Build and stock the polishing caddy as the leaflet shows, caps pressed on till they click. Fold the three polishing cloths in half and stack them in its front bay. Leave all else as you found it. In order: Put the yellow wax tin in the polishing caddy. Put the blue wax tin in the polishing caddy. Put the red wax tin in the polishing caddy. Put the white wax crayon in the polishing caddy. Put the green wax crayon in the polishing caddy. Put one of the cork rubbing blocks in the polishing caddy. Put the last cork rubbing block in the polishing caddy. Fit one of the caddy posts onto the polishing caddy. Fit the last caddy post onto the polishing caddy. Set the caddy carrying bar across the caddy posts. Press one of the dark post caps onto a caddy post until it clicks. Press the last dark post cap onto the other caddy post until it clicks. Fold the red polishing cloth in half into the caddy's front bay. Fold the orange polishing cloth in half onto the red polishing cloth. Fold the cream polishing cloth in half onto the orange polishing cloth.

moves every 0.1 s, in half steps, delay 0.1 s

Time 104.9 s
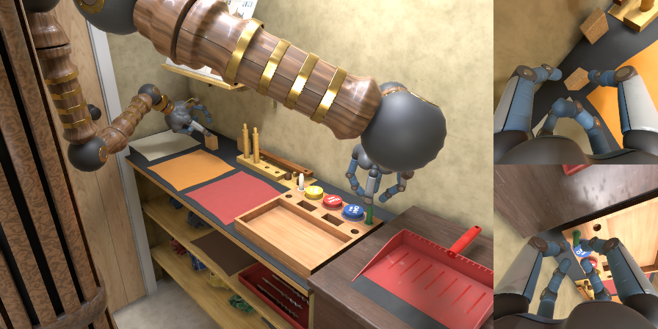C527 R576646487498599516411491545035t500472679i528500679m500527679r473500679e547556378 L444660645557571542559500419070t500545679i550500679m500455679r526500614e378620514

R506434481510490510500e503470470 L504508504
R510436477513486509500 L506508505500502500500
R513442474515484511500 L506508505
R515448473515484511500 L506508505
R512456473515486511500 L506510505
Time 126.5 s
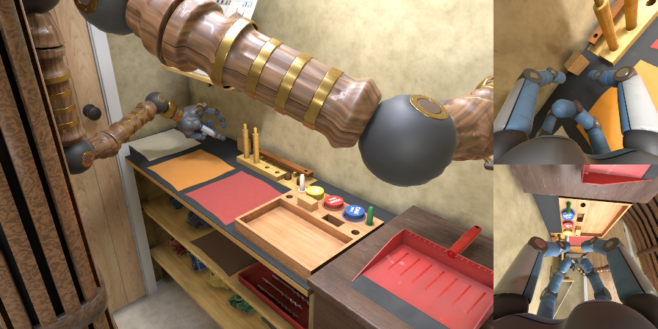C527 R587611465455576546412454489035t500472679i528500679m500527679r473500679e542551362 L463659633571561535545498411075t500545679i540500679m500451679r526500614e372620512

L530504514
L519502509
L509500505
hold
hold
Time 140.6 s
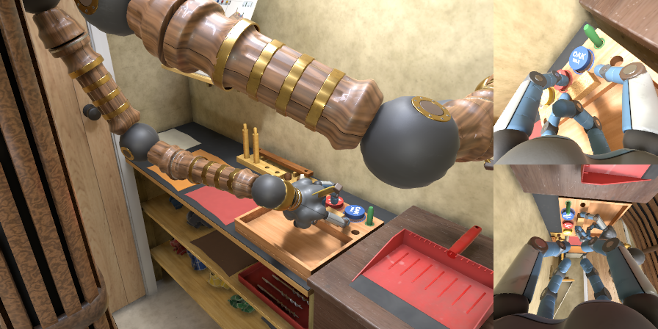C527 R587611465454576546412454489035t500472679i528500679m500527679r473500679e542551362 L548664494561558554563507422072t500560681i532500679m502469684r526500614e417612511

Lm498497499
Lt500498499m499501498
Lt500499499
Lm500504497
Lm500504497
hold
Lt500512500
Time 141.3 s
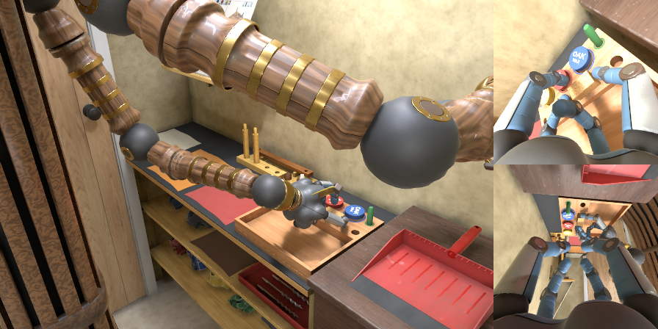C527 R587611465454576546412454489035t500472679i528500679m500527679r473500679e542551362 L548664494561558554563507422067t500555679i532500679m500469680r526500614e417612511

hold
hold
hold
hold
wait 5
R489498509499502499500t500495500i505500500m500506500r495500500 L497484500
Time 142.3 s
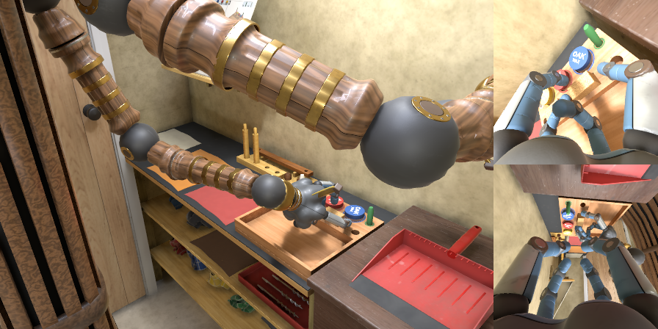C527 R587611465454576546412454489035t500472679i528500679m500527679r473500679e542551362 L548664494561558554563507422077t500567679i532500679m500470679r526500614e417612511

R479498519497504497500t500489500i511500500m500511500r489500500 L496468499
R470498529497504497500t500489500i512500500m500512500r488500500 L490452496e504496507
R463498540496506496500 L484444496
R457502550496508493500t500497500i504500500e502504507 L463442507497500500500
R451504556497508494500e503506511 L440446521494500500500
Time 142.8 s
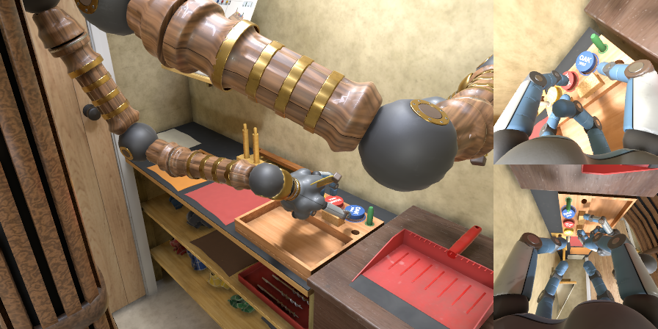C527 R582611471458579545411456493058t500461679i539500679m500538678r462500679e542552362 L546655493561558554562507422077t500567679i532500679m500470679r526500614e416612512

R450506560496506496500e506508520 L426458532493502502500
R453510563496506496500e509508525 L422470542494502503500
R454512564497508497500e511510529 L423478548494500503500
R458514562497508497500e508512532 L424482549494500503500
R460516564497506497500e511510538 L426484554496500502500
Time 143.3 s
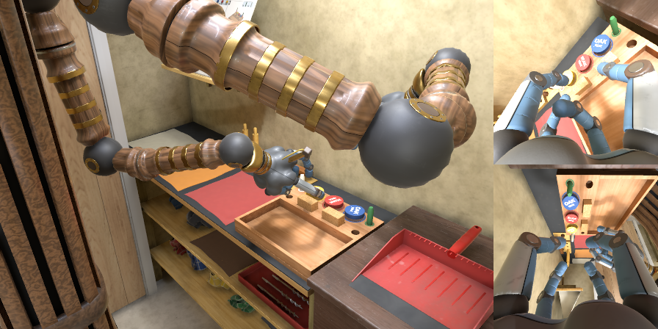C527 R570614488464582544409459501060t500460679i540500679m500540679r460500679e543554366 L528645502560564548561503421077t500567679i532500679m500470679r526500614e390620504

R460518564497506497500 L427486558496500502500
R460520564496506496500 L429490562497500503500
R460518564496506496500 L433494566497498503500
R460520564498506496500e510510545 L436496569
R460522561498506496500e510508545 L439494569499496501500
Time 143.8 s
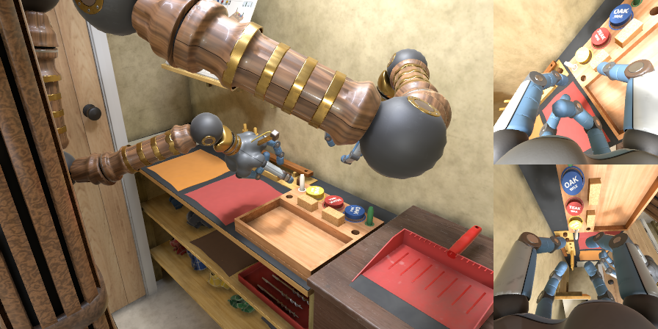C527 R560620505469585543408462508060t500460679i540500679m500540679r460500679e546557377 L509642518559568544560500420077t500567679i532500679m500470679r526500614e366619485

R460522561497506497500e509510549 L437494567497496503500
R458522562497506497500e508512553 L437494567499496504500e470492488
R457522561496506496500e506510555 L439494569500496503500e472494495
R458524560496506496500e505510554 L439496569499496501500
R457526558496506496500e502512557 L439496569499494501500
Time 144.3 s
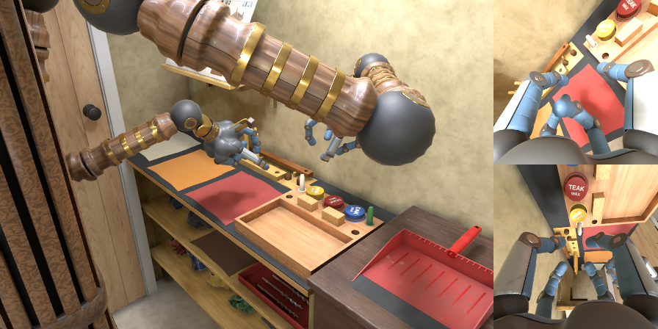C527 R550627522473587541407465514060t500460679i540500679m500540679r460500679e549559391 L493640537556570544562500421077t500567679i532500679m500470679r526500614e355616478

R458528557496508496500e501512558 L439496569497494503500
R458530557496508496500e499512559 L439498569497494503500
R458532557496506496500e497512562 L439498569499494501500
R458532557496506496500e494512565 L440498570499496501500
R460532555496506496500e492512564 L440498570499496501500
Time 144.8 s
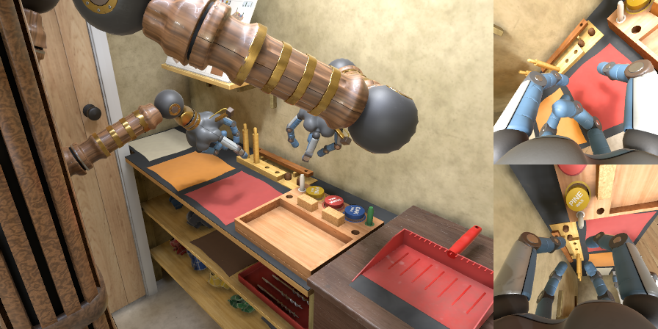C527 R539635538478590538408468521060t500460679i540500679m500540679r460500679e549562408 L476640556553572545565499424077t500567679i532500679m500470679r526500614e350614474

R460534555496506496500e490514567 L439498569499494501500
R458534557497504497500e487514567 L439498569500494503500
R458532557497504497500e484512567 L440498570500496503500
R460530555e481512567 L443498573499496501500
R458526557499502499500e478512564 L445500571497494503500
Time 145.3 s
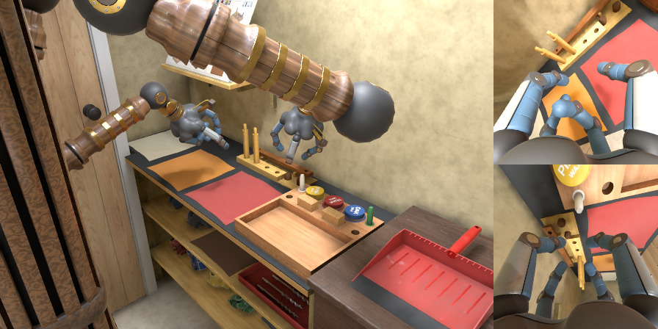C527 R528645554482592535408472527060t500460679i540500679m500540679r460500679e546565426 L460640575550573546568500427077t500567679i532500679m500470679r526500614e350614474

R458526557e475510565 L445500571
R457524558e474508563 L446498573499496501500
R457524558e474508563 L448500574499494501500
R458522557e471508563 L449498575499494501500
R460520555e470506562 L449498573497496503500
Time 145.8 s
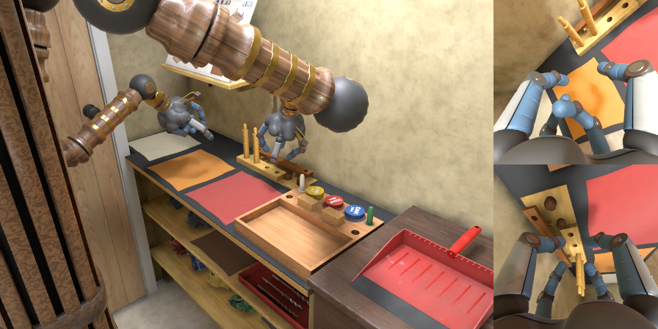C527 R517653570482592534408472528060t500460679i540500679m500540679r460500679e540568444 L446640596547575547571499429077t500567679i532500679m500470679r526500614e355616480

R462516552e470502556 L456498565499496501500
R466514545e471502549 L463498558500496503500
R473510535e475502539 L469498545500496503500
R478508526e480502530 L476498535
R485504516e487500523 L484498523500498500500
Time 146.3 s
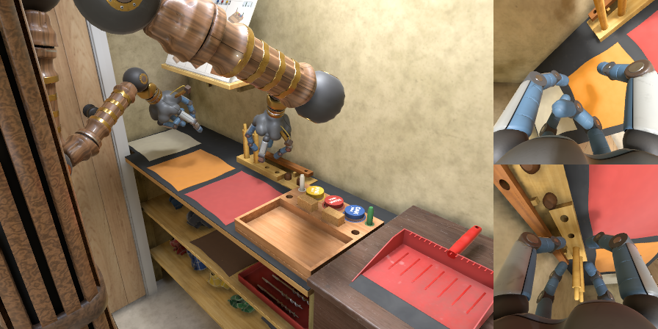C527 R508658584483592534408472528060t500460679i540500679m500540679r460500679e532569459 L434640613544576547573499432077t500567679i532500679m500470679r526500614e362619490

R490502510 L488498513
L495496506
R499498499
L500498497
hold
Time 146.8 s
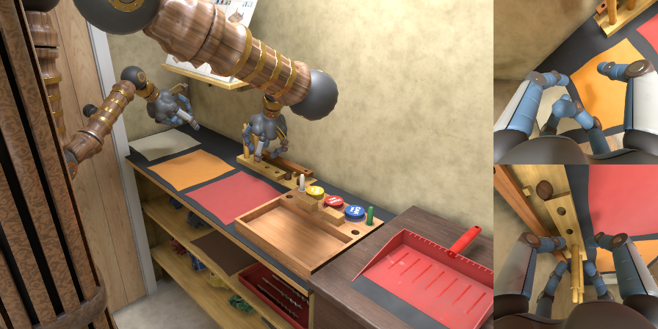C527 R506659587483592535408472528060t500460679i540500679m500540679r460500679e530568462 L432640618544577547574499432077t500567679i532500679m500470679r526500614e364620493

hold
hold
R501498496 L501498496
L503498494
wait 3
R495502509t500504500i496500500m500496500r504500500
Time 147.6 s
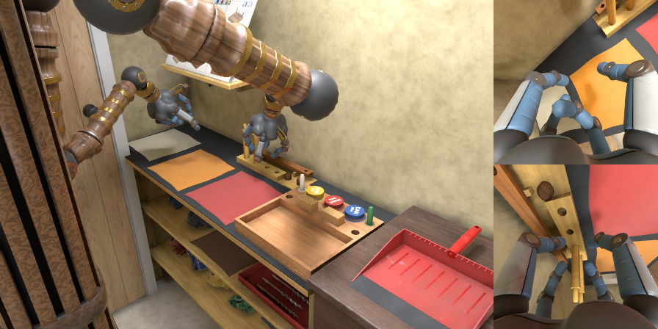C527 R506659587483592535408472528060t500460679i540500679m500540679r460500679e530569462 L432640617544577547574499432077t500567679i532500679m500470679r526500614e364620492

R488506522t500506498i492500497m500493498r508500497
R484506526t500502500i498500500m500499500r502500500
R483506528t500503499i496500499m500497499r504500499
R483506528t500509497i488500496m500489496r512500496
R484506526t500501500i499500500m500499500r501500500
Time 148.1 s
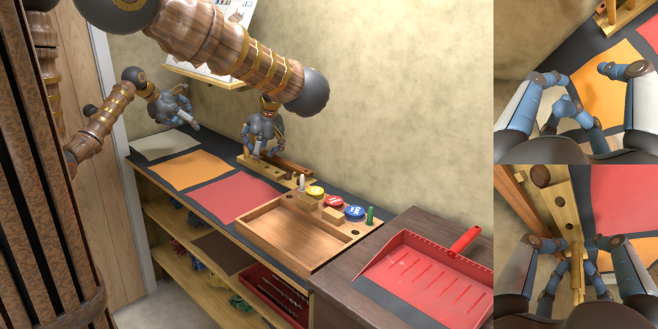C527 R503661593483592535408472528052t500464678i535500678m500536678r465500678e526568468 L432640617544577547574499432077t500567679i532500679m500470679r526500614e364620492

R487504526t500497502i503500502m500502502r497500502
R487504523t500494502r493500503
R492502514
hold
Ri501500500
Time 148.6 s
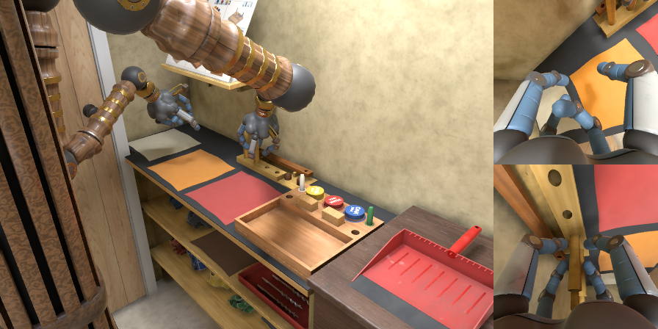C527 R500663600483592534408472528051t500464679i535500679m500535679r465500679e520568476 L432640617544577547574499432077t500567679i532500679m500470679r526500614e364620492

hold
Rt500502500i496500500m500497500r503500500
Rt500504500i494500500m500495500r505500500
Rt500504500m500495500
Rt500504500i494500500m500495500r505500500
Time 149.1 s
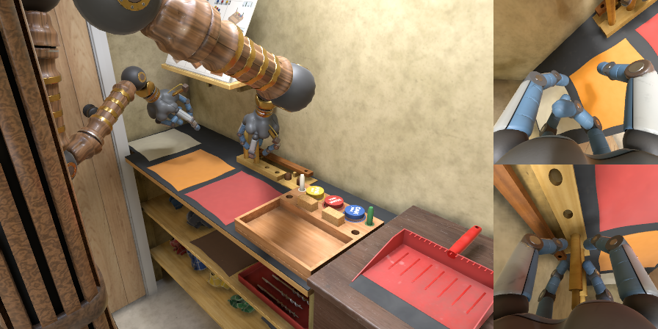C527 R500663600483592535408472528048t500466679i533500679m500533679r467500679e520568475 L432640617544577547574499432077t500567679i532500679m500470679r526500614e364620492

Rt500504500i494500500m500495500r505500500
Rt500504500i494500500m500495500r505500500
Rt500504501i494500500m500494500r505500500
Rt500504501i494500500m500494500r505500500
Rt500505500i494500500m500494500r505500500
